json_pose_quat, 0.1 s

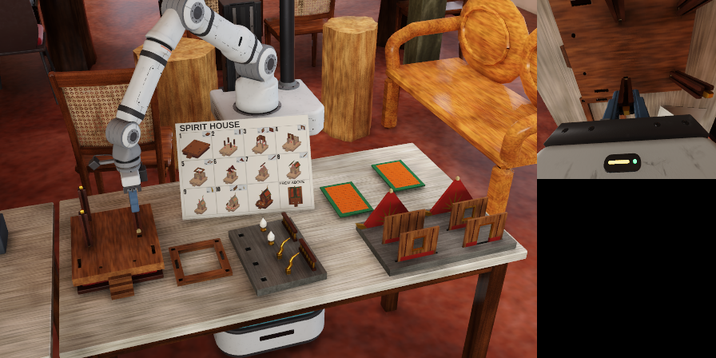R 437 -457 166, 0 0 -100, -100 0 0, 21. Base. Camera 1901 -465 1105, -82 22 -52, 27 96 -2
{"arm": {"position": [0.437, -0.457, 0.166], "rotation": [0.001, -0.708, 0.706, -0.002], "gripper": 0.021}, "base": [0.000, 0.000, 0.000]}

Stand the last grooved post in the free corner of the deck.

{"arm": {"position": [0.439, -0.456, 0.155], "gripper": 0.000}}
